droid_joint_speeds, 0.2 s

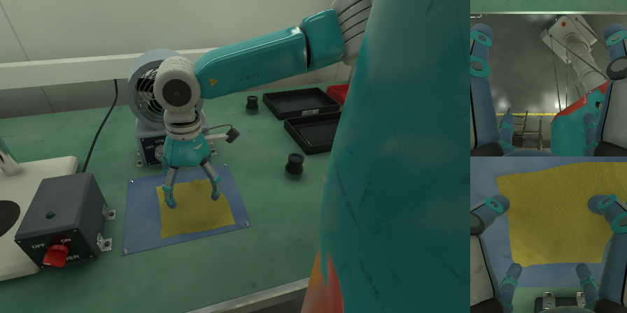R joints 22 52 -46 96 -126 76 128, 383 -354 44, 1 1 -100, 0 100 1, 101, tips 0 -57 123, 57 0 123, 0 57 123, -56 0 123. L joints 113 24 -64 85 -66 101 -1, 353 -33 531, 0 0 -100, 0 -100 0, 126, tips 0 73 123, 73 0 123, 0 -73 123, -73 0 123. Torso joints 602. Camera 119 -75 409, 39 -68 -62, -87 -50 0

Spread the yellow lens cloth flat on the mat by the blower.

[0.01, -0.06, -0.02, -0.15, -0.02, -0.07, -0.07, 0.26, 0.000, 0.000, 0.000, -0.018, 0.000, -0.001, 0.000, -0.012, -0.001, 0.018, 0.000, -0.001, 0.00, 0.00, 0.00, 0.00, 0.00, 0.00, 0.00, 0.00, 0.000, 0.000, 0.000, 0.000, 0.000, 0.000, 0.000, 0.000, 0.000, 0.000, 0.000, 0.000, 0.000]
